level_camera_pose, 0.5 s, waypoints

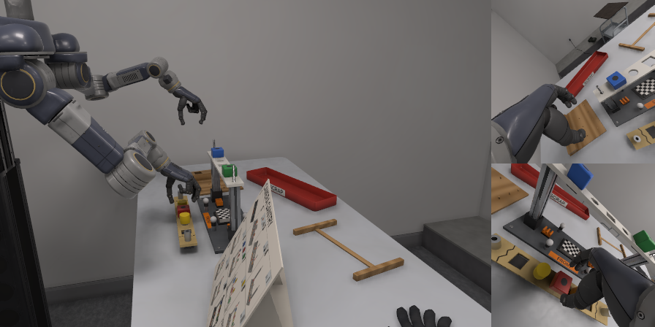R -225 485 1212, 0 100 0, 97 0 23, 58, tips 15 10 125, 24 83 126, 7 83 126, -10 40 66, -21 39 60. L -215 265 1472, 0 100 0, -97 0 -25, 54, tips 15 -12 125, 24 -81 126, 6 -81 126, -10 -40 66, -22 -39 59. Base. Camera 1340, -1 29 96, 100 2 0
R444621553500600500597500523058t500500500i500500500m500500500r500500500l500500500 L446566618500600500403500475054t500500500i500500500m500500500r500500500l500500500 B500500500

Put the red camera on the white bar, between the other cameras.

R444630553500600500598500522043t500507500i500490500m500489500 Ll501500499
